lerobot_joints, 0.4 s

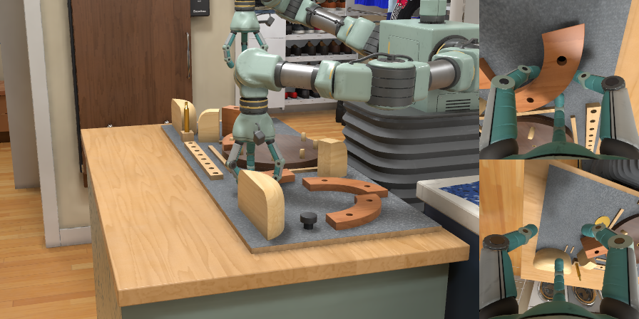R joints 120 62 -96 105 -121 135 99, 424 -357 202, 0 0 -100, 25 97 0, 78, tips 0 -47 147, 41 24 146, -41 23 147. L joints 91 36 -89 81 -126 112 29, 575 234 32, 0 0 -100, 94 35 0, 50, tips 0 31 145, 36 -20 147, -25 -14 145. Torso joints 278. Base. Camera 975 1565 479, -26 -93 -28, -96 27 0
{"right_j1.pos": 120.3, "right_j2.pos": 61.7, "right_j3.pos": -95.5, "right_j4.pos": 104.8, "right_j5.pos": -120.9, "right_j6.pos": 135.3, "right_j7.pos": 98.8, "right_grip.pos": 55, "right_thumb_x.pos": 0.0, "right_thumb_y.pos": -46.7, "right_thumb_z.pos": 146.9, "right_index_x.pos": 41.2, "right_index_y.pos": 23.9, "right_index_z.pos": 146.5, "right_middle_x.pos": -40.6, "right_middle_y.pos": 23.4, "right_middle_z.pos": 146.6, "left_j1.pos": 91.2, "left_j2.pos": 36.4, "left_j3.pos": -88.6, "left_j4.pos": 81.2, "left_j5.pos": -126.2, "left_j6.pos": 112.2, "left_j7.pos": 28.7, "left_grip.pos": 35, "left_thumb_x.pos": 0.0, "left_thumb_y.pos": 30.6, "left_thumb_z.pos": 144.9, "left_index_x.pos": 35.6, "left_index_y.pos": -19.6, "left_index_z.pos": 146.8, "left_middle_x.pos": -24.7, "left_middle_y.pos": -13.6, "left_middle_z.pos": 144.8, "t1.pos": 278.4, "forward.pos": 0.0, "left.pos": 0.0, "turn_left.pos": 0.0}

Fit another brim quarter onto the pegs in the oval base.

{"right_j1.pos": 120.2, "right_j2.pos": 61.7, "right_j3.pos": -95.5, "right_j4.pos": 104.8, "right_j5.pos": -120.9, "right_j6.pos": 135.3, "right_j7.pos": 98.8, "right_grip.pos": 55, "right_thumb_x.pos": 0.0, "right_thumb_y.pos": -46.8, "right_thumb_z.pos": 146.3, "right_index_x.pos": 41.1, "right_index_y.pos": 23.7, "right_index_z.pos": 146.4, "right_middle_x.pos": -40.1, "right_middle_y.pos": 23.5, "right_middle_z.pos": 146.3, "left_j1.pos": 95.4, "left_j2.pos": 34.2, "left_j3.pos": -86.8, "left_j4.pos": 82.5, "left_j5.pos": -126.9, "left_j6.pos": 119.1, "left_j7.pos": 43.9, "left_grip.pos": 25, "left_thumb_x.pos": 0.0, "left_thumb_y.pos": 23.0, "left_thumb_z.pos": 142.5, "left_index_x.pos": 13.9, "left_index_y.pos": -6.5, "left_index_z.pos": 139.6, "left_middle_x.pos": -12.5, "left_middle_y.pos": -16.7, "left_middle_z.pos": 141.8, "t1.pos": 278.4, "forward.pos": 0.1, "left.pos": 0.0, "turn_left.pos": 0.0}
